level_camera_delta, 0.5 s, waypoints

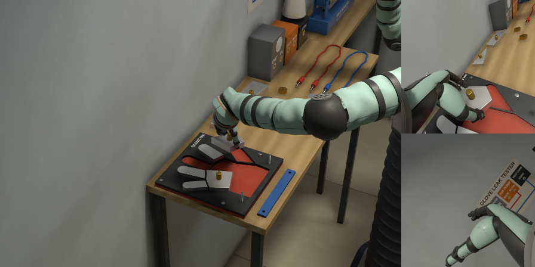R 293 614 1603, -90 -17 -41, -42 5 91, 81, tips 13 -10 103, 18 89 104, 3 89 105. L 57 1004 1300, 25 96 6, 55 -9 -83, 35, tips 13 -7 105, 12 -73 105, 6 -37 53. Base. Camera 1096, -1 60 80, 100 2 0

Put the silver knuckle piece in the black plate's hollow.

R500500500500500500500 L485521477522431494485t501478497i502523497m500500500 B500500500
